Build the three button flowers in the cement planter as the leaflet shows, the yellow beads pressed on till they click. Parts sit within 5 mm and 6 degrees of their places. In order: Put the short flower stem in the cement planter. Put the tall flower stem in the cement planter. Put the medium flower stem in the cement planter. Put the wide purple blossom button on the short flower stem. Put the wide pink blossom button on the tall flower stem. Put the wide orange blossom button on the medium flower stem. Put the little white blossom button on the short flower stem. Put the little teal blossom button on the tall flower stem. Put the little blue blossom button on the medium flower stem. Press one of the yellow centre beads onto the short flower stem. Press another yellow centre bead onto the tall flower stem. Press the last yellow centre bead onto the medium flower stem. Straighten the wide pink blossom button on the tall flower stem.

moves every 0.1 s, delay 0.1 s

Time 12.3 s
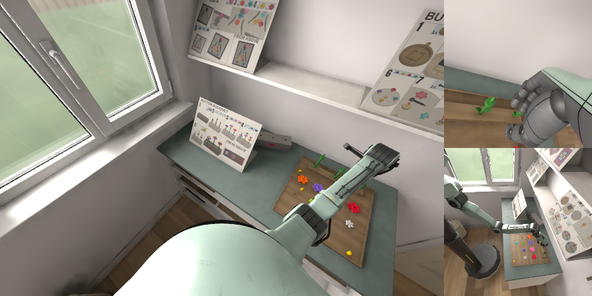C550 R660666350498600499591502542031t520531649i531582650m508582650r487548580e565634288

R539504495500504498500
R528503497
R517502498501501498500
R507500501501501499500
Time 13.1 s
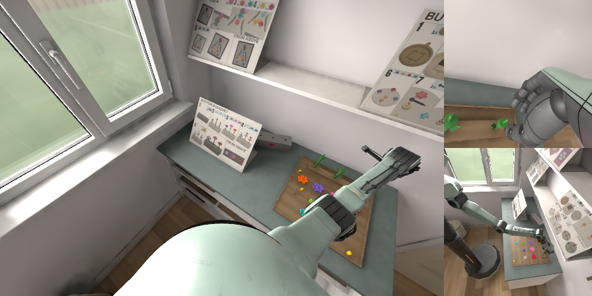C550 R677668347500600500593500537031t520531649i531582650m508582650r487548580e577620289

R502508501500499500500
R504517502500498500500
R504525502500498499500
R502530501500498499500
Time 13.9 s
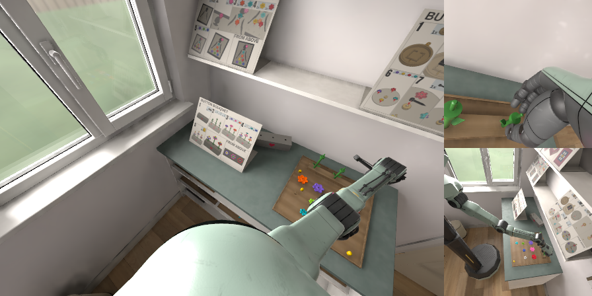C550 R678684348500600500592500540031t520531649i531582650m508582650r487548580e578617289

hold
hold
Rt501509500i496495500m497494501
hold
Ri497495500m498493500
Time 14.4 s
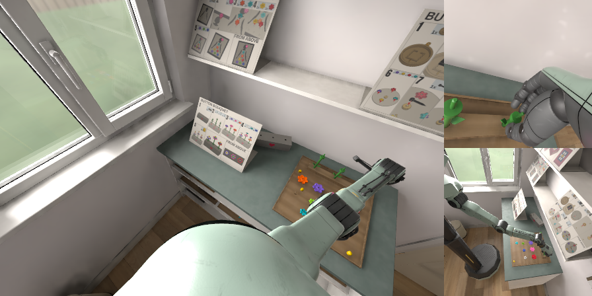C550 R678684348500600500592500540024t520535649i529579650m506579651r487548580e578618289

Ri499494500m499493499
Ri500495500
Rt499502500i500495500m500494499
Rt499504499i500494499m501493498
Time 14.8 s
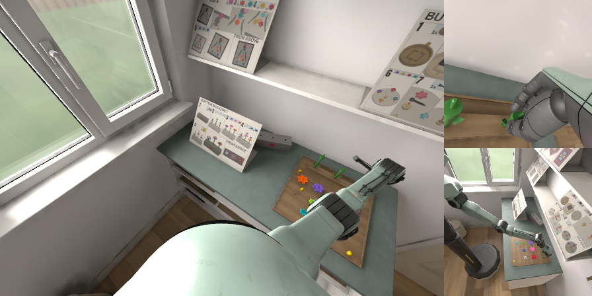C550 R678684348500600500592500540015t521538649i527573650m505572650r487548580e578618289

Rt499507499i500494499m501493498
Rt499509497i501494498m501493497
Rt500512496i501496498
Rt499513496i500499499m500495497
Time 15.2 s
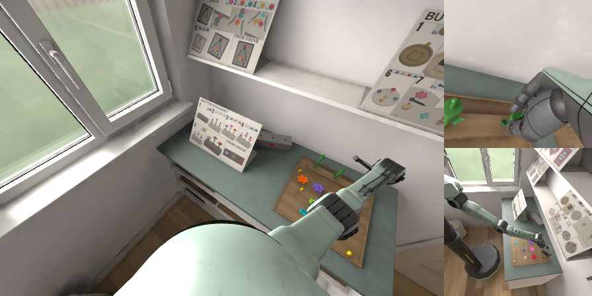C550 R678684348500600500592500540013t520537649i528570650m506570650r487548580e578618289

hold
R500499500
R500495500
R500490500
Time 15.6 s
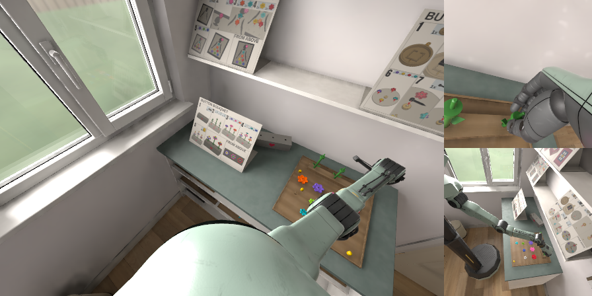C550 R678684348500600500592500540013t520539649i528572650m505571650r487548580e578618289

R499485500
R498482500
R491483502
R482485504500499500500
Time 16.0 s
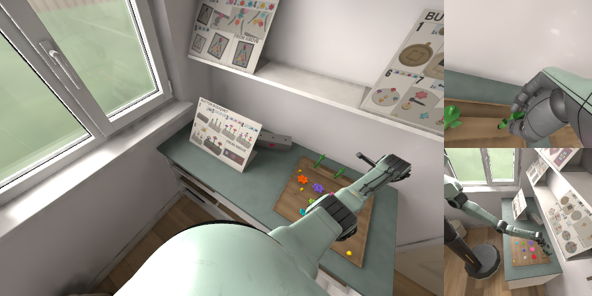C550 R677677348500600500592500540013t520539649i528572650m505571650r487548580e577619289

R472487506
R466487508500498501500
R461486509500498501500
R455485512500497501500
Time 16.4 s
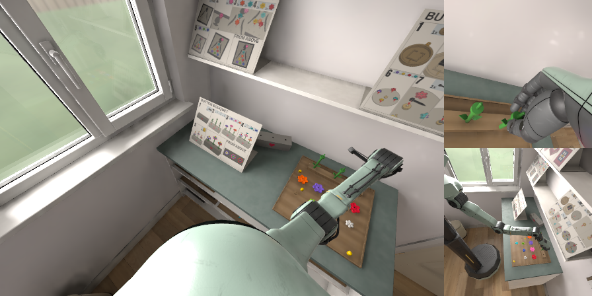C550 R665671351501600500591499542013t520539649i528572650m505571650r487548580e569629288

R450486515499497501500
R448486517499497501500
R448487519499496501500
R449489522500496501500
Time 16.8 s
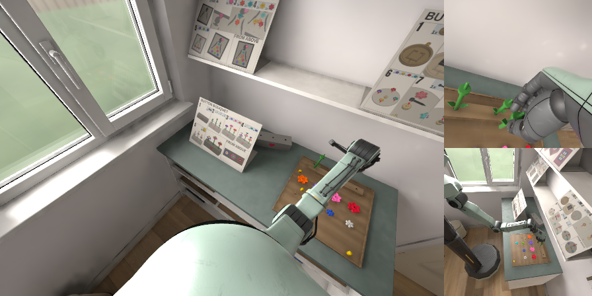C550 R644664357501600500589499546013t520539649i528572650m505571650r487548580e558639289

R450492525500496501500
R452495529499496501500
R454498534499496502500
R457500537500496501500
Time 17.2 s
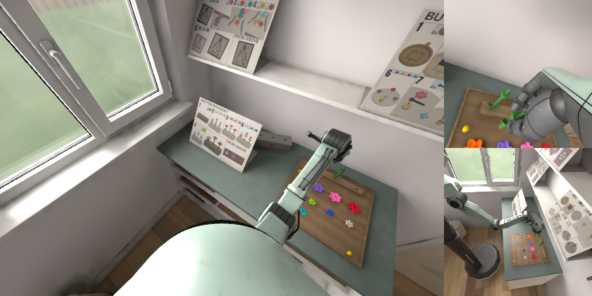C550 R622661369501600500586499551013t520539649i528572650m505571650r487548580e547644293

R460502539500496501500
R462504541500495501500
R464504543500495500500
R465504544500496500500
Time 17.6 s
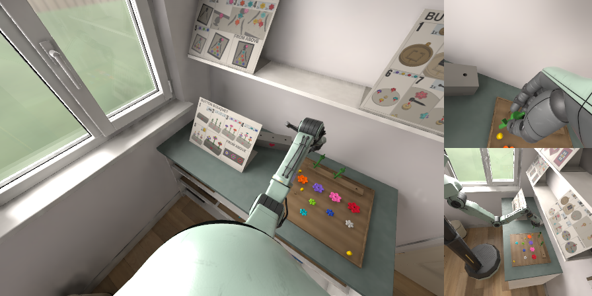C550 R605662386500600500583500557013t520539649i528572650m505571650r487548580e540643300

R465504544500496500500
R466503544501496500500
R466502543501496500500
R465500542501497500500
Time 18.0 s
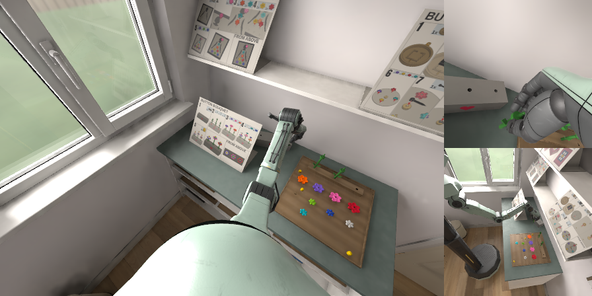C550 R590664405500600499579500561013t520539649i528572650m505571650r487548580e534638310

R464499542501497500500
R464498542501497500500
R465498541501497500500
R467498538
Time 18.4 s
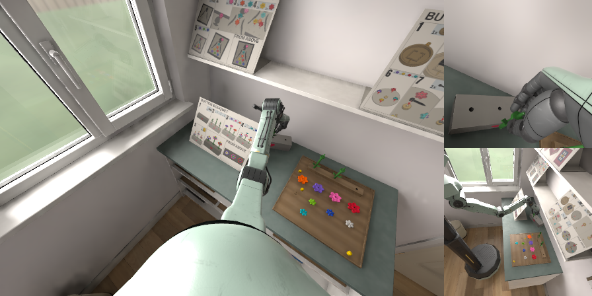C550 R574664424500600499576500565013t520539649i528572650m505571650r487548580e528629321

R473498531501498500500
R480499522
R488500513
R496500506
